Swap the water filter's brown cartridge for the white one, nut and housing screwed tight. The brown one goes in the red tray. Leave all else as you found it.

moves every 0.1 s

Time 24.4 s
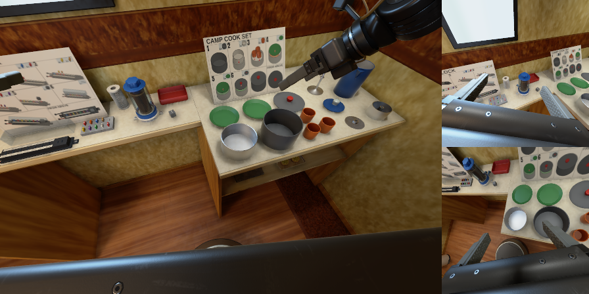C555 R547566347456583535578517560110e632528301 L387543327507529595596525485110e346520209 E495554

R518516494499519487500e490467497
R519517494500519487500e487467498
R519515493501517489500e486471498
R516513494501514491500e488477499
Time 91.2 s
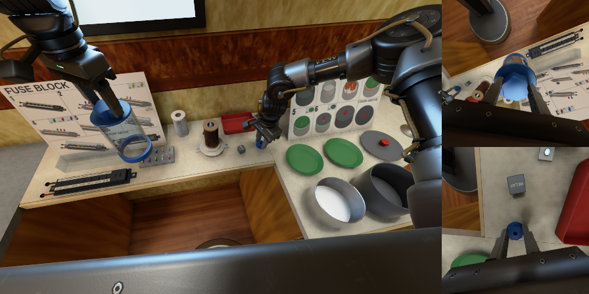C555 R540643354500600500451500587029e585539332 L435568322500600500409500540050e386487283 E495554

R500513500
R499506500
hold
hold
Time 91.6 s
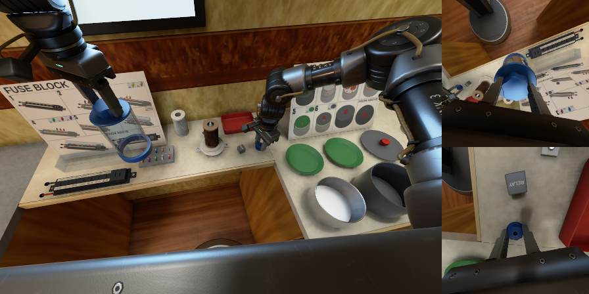C555 R540647354500600501451500587029e585542332 L435567322500600500409500540050e386487283 E495554

hold
R501500500500500500517
hold
hold
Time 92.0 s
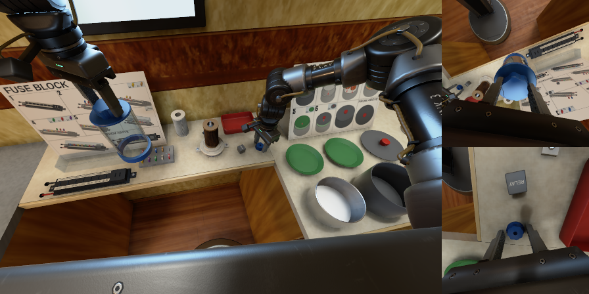C555 R540647354500600500451500587046e585542332 L435567322500600500409500540050e386487283 E495554

hold
R500499500
R500494500
R500485500500500500528
R500471500
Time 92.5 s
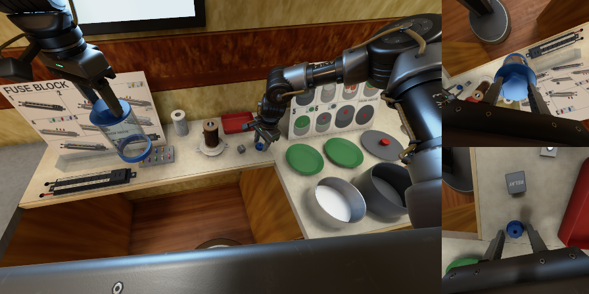C555 R540645354500600501451500587046e586540332 L434567322500600500409500540050e386487283 E495554

R500458499
R500446499
R498441499
R490441498500501501500
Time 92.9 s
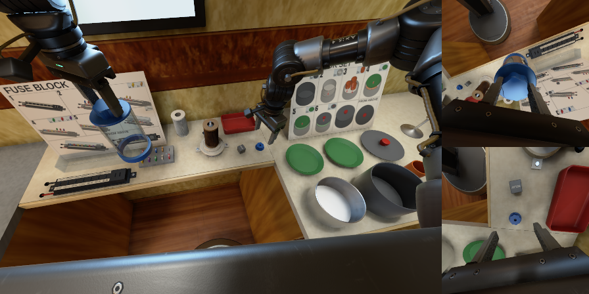C555 R540626354500600501451499587074e588528329 L434567322500600500409500540050e386487283 E495554

R482447496501504501500
R473460495504515504500
R467473495507527507500
R465484495509535511500e497496500
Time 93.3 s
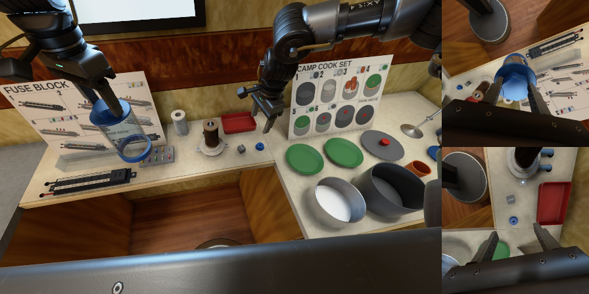C555 R531609353496600506467493594074e587518326 L435567322500600500409500540050e386487283 E495554

R466491495510537513500e497498501
R468495495509537514500e496503503
R468497495508537516500e494507504
R468496496506536518500e492508505
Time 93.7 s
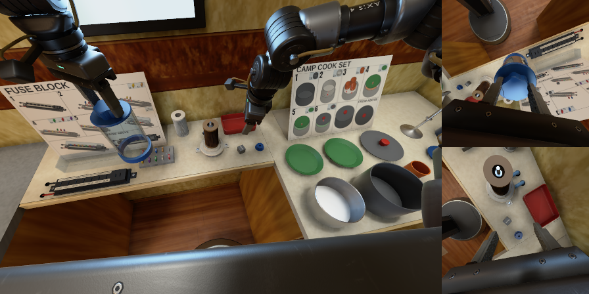C555 R518607351485596523518479596074e585519327 L434568322500600500409500540050e386487283 E495554

R468496496505536520500e489507505
R467496496504535521500e485507506
R467497495504533522500e480507506
R463499496503532523500e473509507
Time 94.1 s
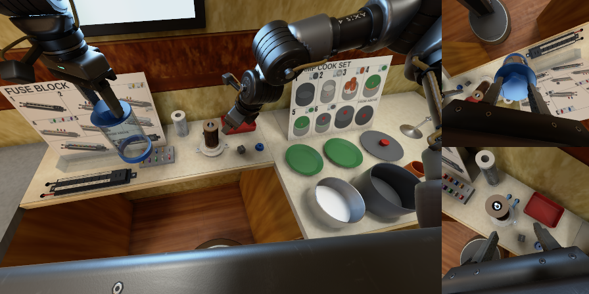C555 R505606349474588539564486575074e579522329 L434568322500600500409500540050e386488283 E495554

R461504499502530522500e467511508
R465514506501520515500
R472524512
R481532517
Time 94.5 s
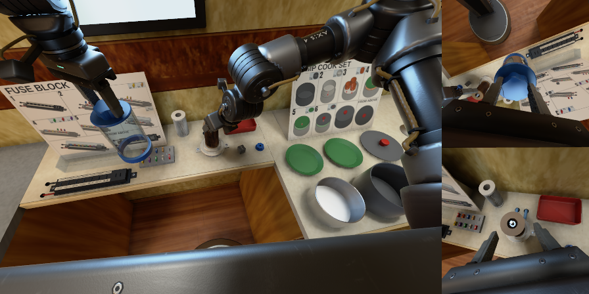C555 R492610351469582549584500554074e568529333 L435568322500600500409500540050e386487283 E495554

R486533519
R491526516
R494518510500500501477
R497508505
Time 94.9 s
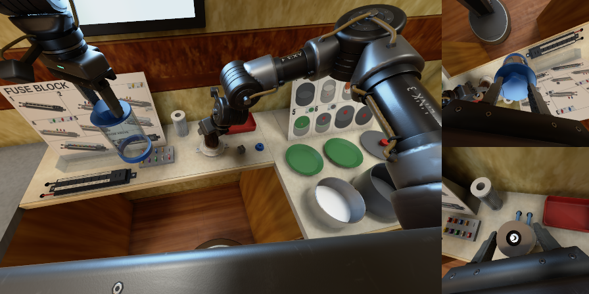C555 R487621357469582548584500554073e564539334 L434568322500600500409500540050e386487283 E495554

R499503501
hold
hold
hold
R500494500500500500492
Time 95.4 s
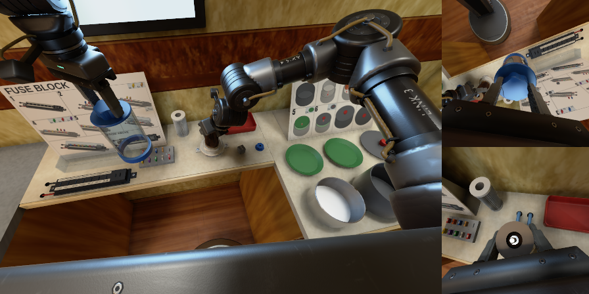C555 R487622358468581548584501554057e565540335 L434568322500600500409500540050e386487283 E495554

R500486500
R500473500
R501462499
R500454499e502463492
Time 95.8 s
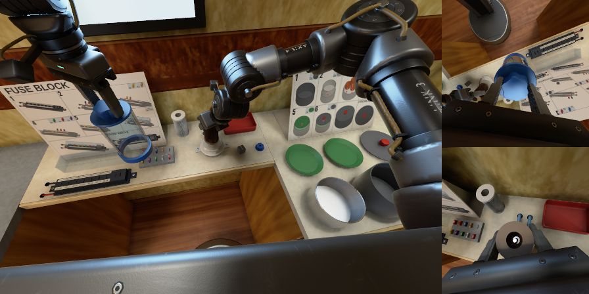C555 R487613358468582548584501554057e565533334 L435568322500600500409500540050e386487283 E495554

R500451500e501460490
R500450500
R502452501
R510460510500501500500
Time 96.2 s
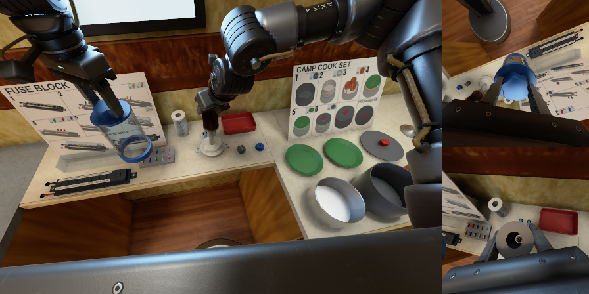C555 R487594358468581548584501554057e567519330 L435568322500600500409500540050e386487283 E495554

R519470521500504500500
R531484534500508500500
R538496541500511500500
R541504544500513500500
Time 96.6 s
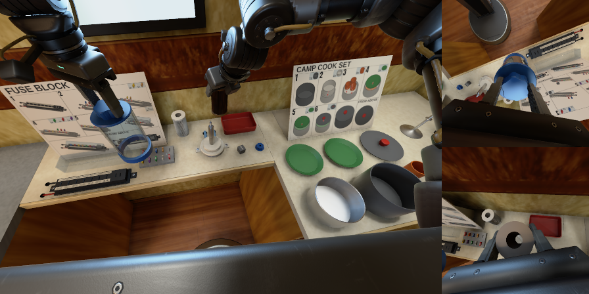C555 R497587369473582551589501547057e575516328 L435568322500600500409500540050e386487283 E495554

R541508544500513500500
R539515542500512500500
R536525538501510500500e513518504
R528538529501507500500
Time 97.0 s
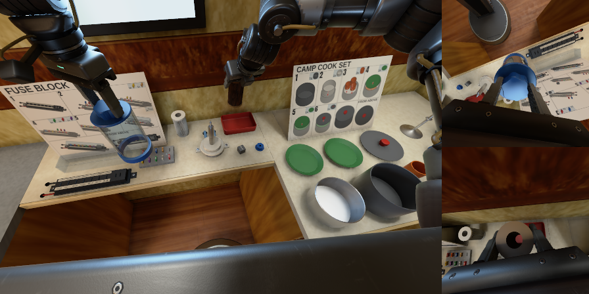C555 R512593385481582554595501532057e582522329 L435568322500600500409500540050e386488283 E495554

R519547520
R510551510
R503546504
R500534499
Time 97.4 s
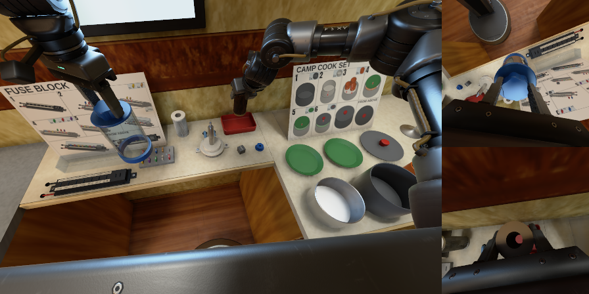C555 R518611391483582555596501529057e584535331 L434568322500600500409500540050e386488283 E495554

R499521498
R500510498
R500503499
hold
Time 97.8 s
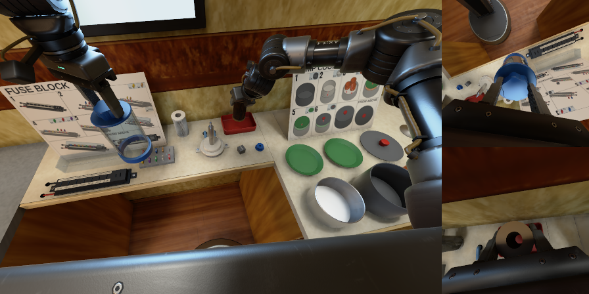C555 R518617391483581555596501529057e584539332 L434568322500600500409500540050e386488283 E495554

hold
R500503500
R500508500
R500518499
R500524499
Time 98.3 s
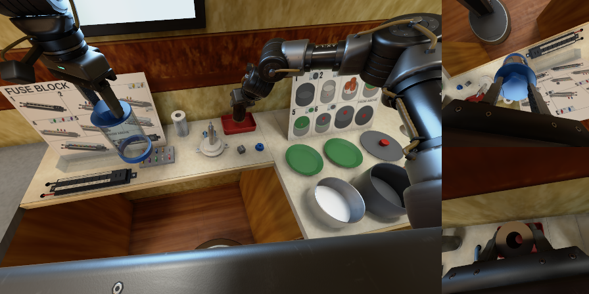C555 R518620391483582555596501529057e584541333 L435568322500600500409500540050e386488283 E495554

R500525499
R500521499
R500515499e498508501
R500510499e498505501
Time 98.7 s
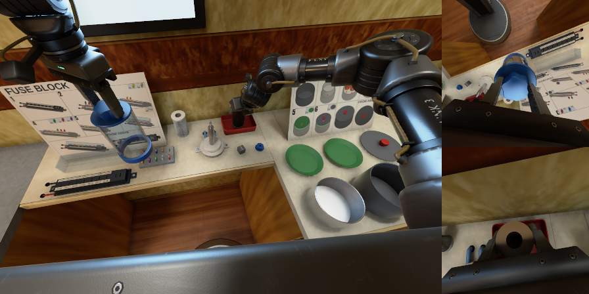C555 R517629391483582555596501529057e583547333 L434568322500600500409500540050e386488283 E495554

R500504500e498501501
hold
hold
hold
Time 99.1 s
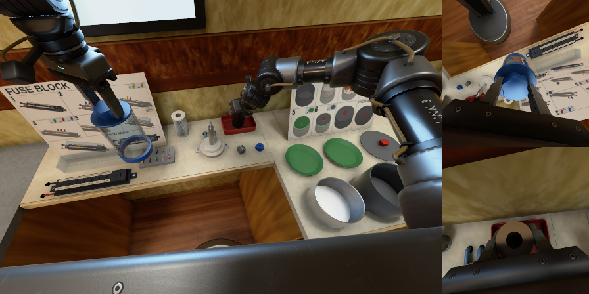C555 R517630391483581555596501529057e583547333 L435568322500600500409500540050e386488283 E495554

hold
R500501499500500500517
hold
hold
hold
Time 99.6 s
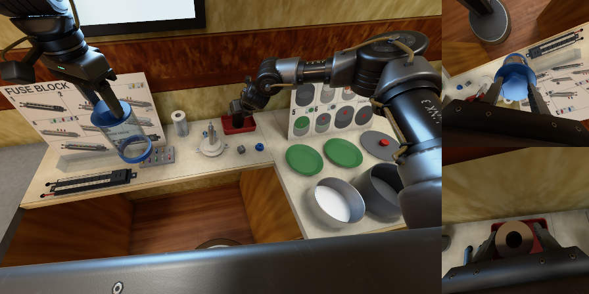C555 R517631391483581555596500529074e583547333 L435568322500600500409500540050e386488283 E495554

R501496499
R501491498
R502481495
R503469491
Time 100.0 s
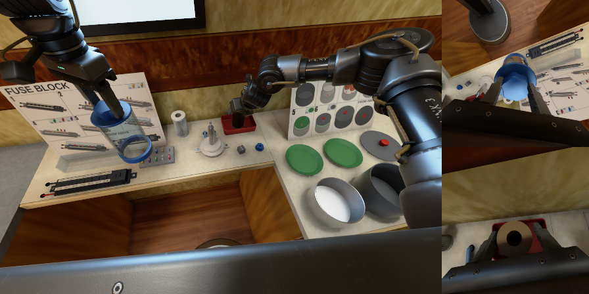C555 R518627390483581555596501529074e584545333 L435568322500600500409500540050e386488283 E495554

R499460486
R490456482500499500500
R475465481500498500500
R458482482501496500500e466485504
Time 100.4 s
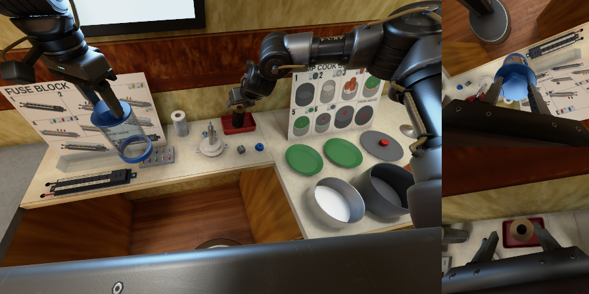C555 R516614385482581555595501530074e583535332 L434568322500600500409500540050e386488283 E495554

R446498484501495500500e456495506
R442505485501494500500e451502506
R443506486501494500500e453506504
R443506485502494501500e453507502
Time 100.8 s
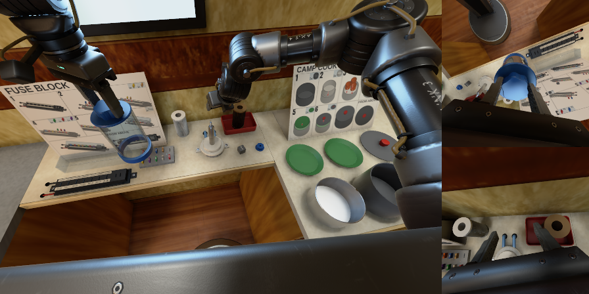C555 R493612378478581555593500537074e566534334 L435568322500600500409500540050e386487283 E495554

R443505484503493501500e452507500
R442504484502493501500e454506497
R445504486502494501500
R450504487502495501500
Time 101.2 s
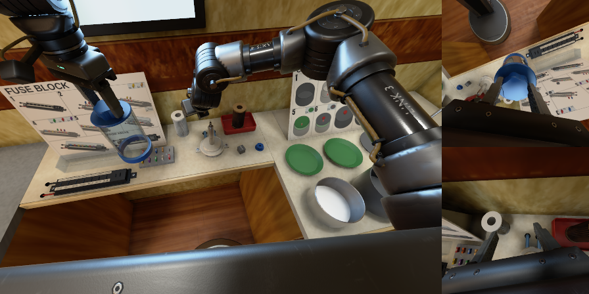C555 R474614373473579555590500544074e547537333 L434568322500600500409500540050e386488283 E495554

R460504489
R474502492501498501500
R486501496
hold
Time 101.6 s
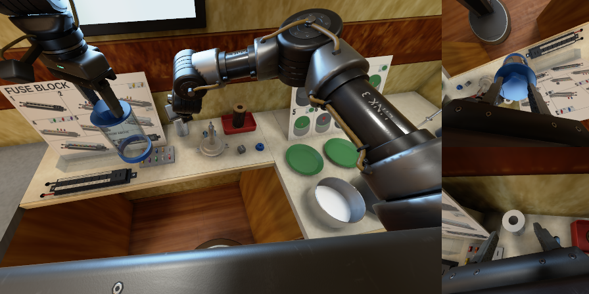C555 R460615369470578555588500548074e538539331 L435568322500600500409500540050e386487283 E495554

hold
hold
hold
R498504502
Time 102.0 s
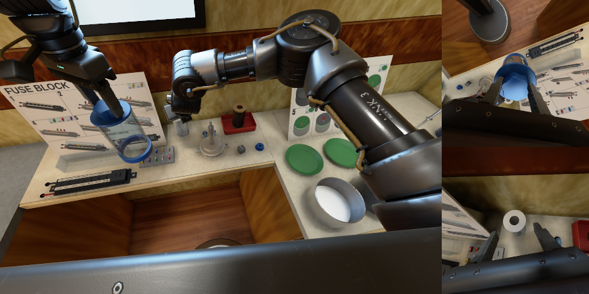C555 R459615369470578555588500548074e537539331 L435568322500600500409500540050e386487283 E495554

R496509506
R493517512
R491523517
R489528520
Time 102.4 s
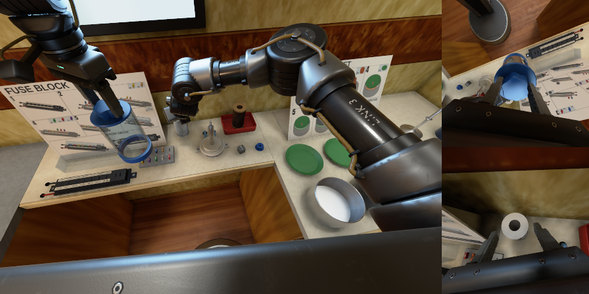C555 R456622374470578555588500548074e534544331 L435568322500600500409500540050e386487283 E495554

R489528520
R490521516
R494514510
R497506505
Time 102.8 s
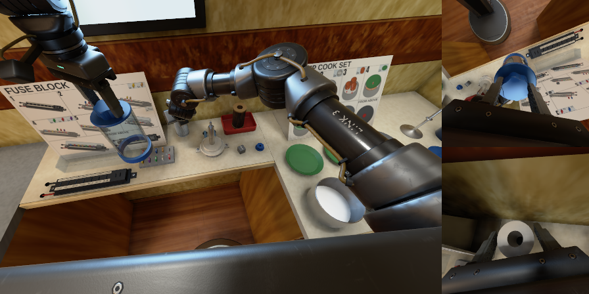C555 R452630380470578555588500548074e530551329 L435568322500600500409500540050e386487283 E495554

hold
hold
R501499500500500500477
hold
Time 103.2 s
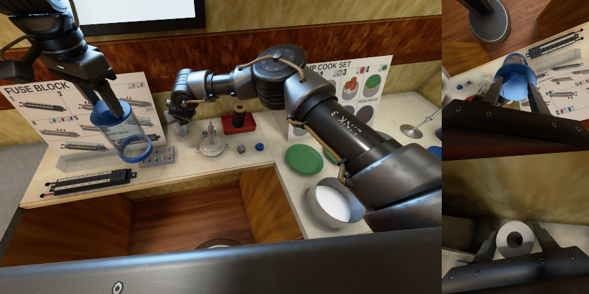C555 R452631380470578555588500548071e529552329 L435568322500600500409500540050e386487283 E495554

hold
R500500499
hold
hold
R500495500500500500494
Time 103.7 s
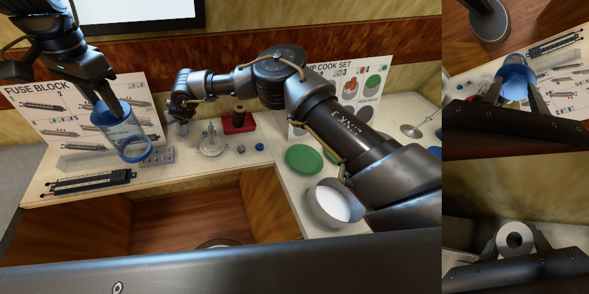C555 R452630380470578555588500548056e529552329 L435568322500600500409500540050e386487283 E495554

R500488500
R500475500
R500464499
R500452499
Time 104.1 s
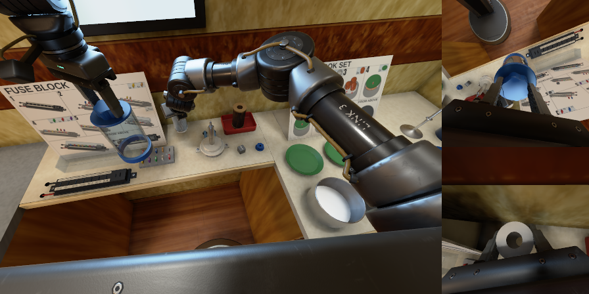C555 R452620380470578555588500548056e530547330 L435568322500600500409500540050e386487283 E495554

R501446499e503461497
R503444498
R506443496
R515449490
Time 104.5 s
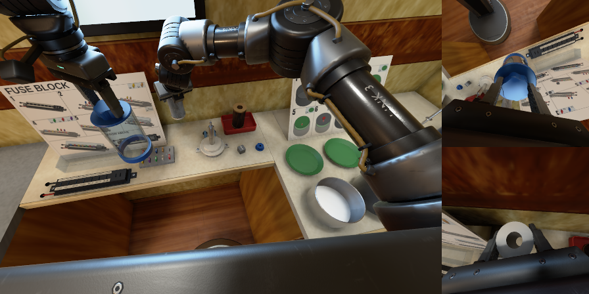C555 R453602379470578555588500548056e533532329 L435568322500600500409500540050e386488283 E495554

R525455484500499500500
R536469478500498500500
R544481473500497500500
R548494470499496499500
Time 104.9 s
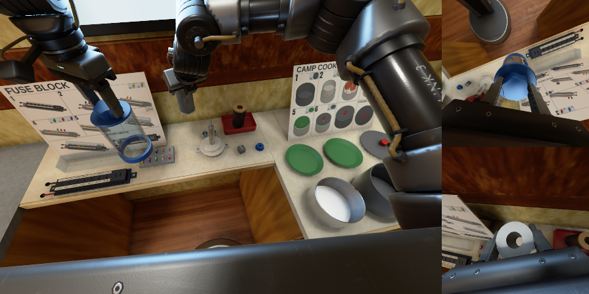C555 R467588370468577555586500550056e547522329 L435568322500600500409500540050e386488283 E495554

R548500470499496499500
R543504472499497500500
R537505476500497500500e537495499
R527504482e526495498
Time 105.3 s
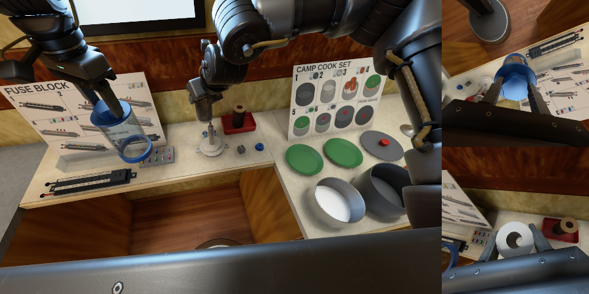C555 R482588361466577553584500554056e564519330 L434568322500600500409500540050e386487283 E495554

R518503488
R509502494
hold
hold
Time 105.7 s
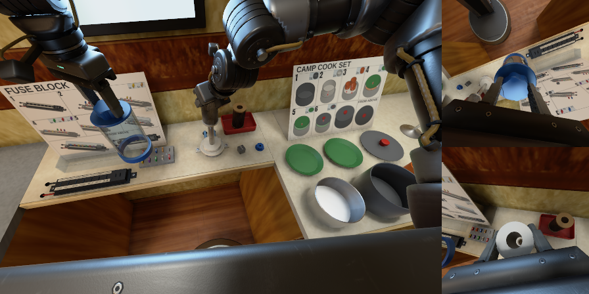C555 R487589358466578553584500554056e568518329 L435568322500600500409500540050e386487283 E495554

hold
hold
R500505499
R500511499
R500520500
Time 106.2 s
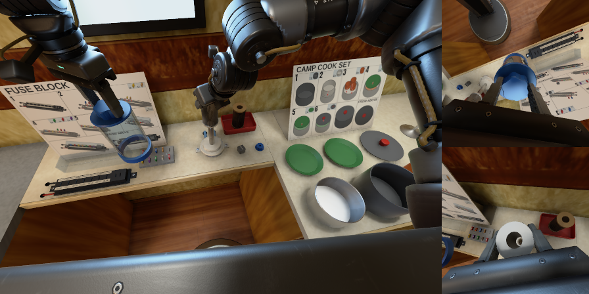C555 R486591358466578553584500554056e568520330 L434568322500600500409500540050e386487283 E495554

R500525500
R500530500
R501534499
R501540499
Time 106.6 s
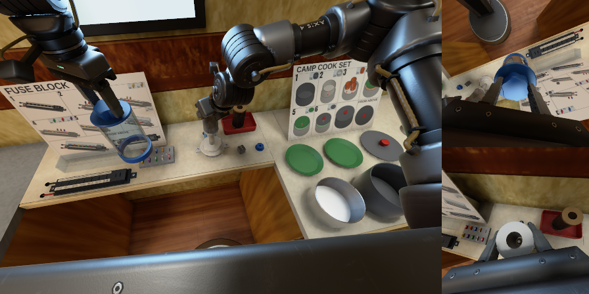C555 R487602358466578553584500554056e567528333 L435568322500600500409500540050e386487283 E495554

R500545499
R500541499
R500533500
R500521499
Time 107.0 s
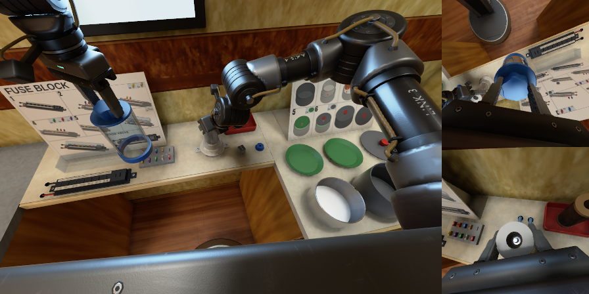C555 R486617358466578553584500554056e566541335 L435568322500600500409500540050e386487283 E495554

R500513499
R500506499
hold
hold
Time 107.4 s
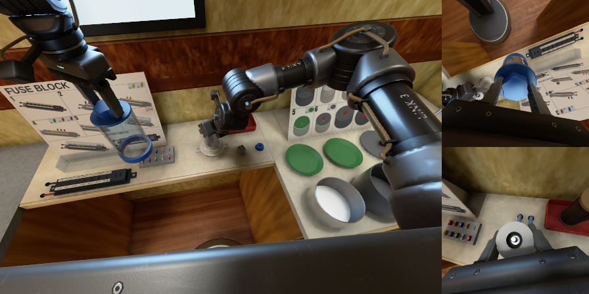C555 R486622358466577553584500554056e566544335 L434568322500600500409500540050e386487283 E495554

hold
R501501500499500500518
Re499496500
hold
hold
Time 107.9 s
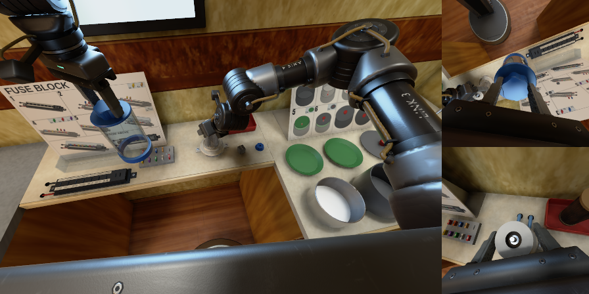C555 R487622358466578553584500554074e566543335 L434568322500600500409500540050e386487283 E495554

hold
hold
R500497499
R502491497
R504480493
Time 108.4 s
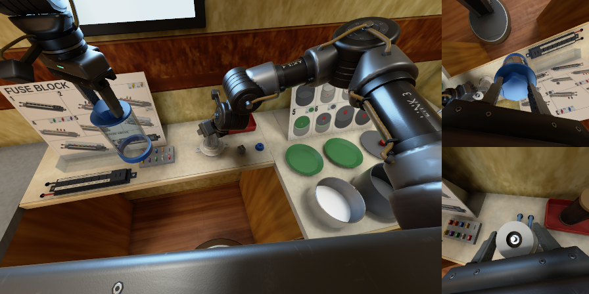C555 R487621357466578552584500554074e566542335 L435568322500600500409500540050e386487283 E495554

R507468489
R515463488500497497500
R526465489500492492500
R535476493499485486500
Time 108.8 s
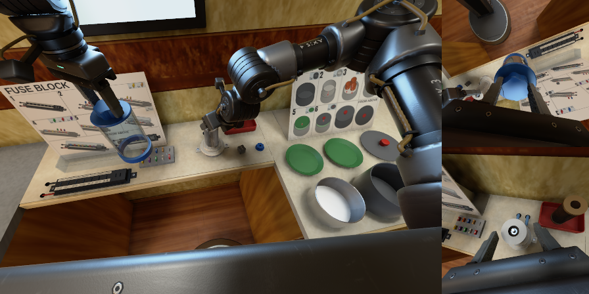C555 R491610354466578552583498556074e571531333 L435568322500600500409500540050e386487283 E495554

R539490498498477480500
R538500501497472478500
R536504502496470477500
R533504501495469478500
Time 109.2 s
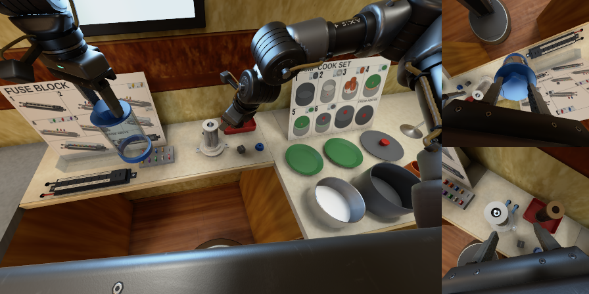C555 R506606353474589538554480582074e582525330 L434568322500600500409500540050e386487283 E495554

R531503501494468480500e511489494
R532504500493467481500
R532503500493467483500
R534504501492466484500
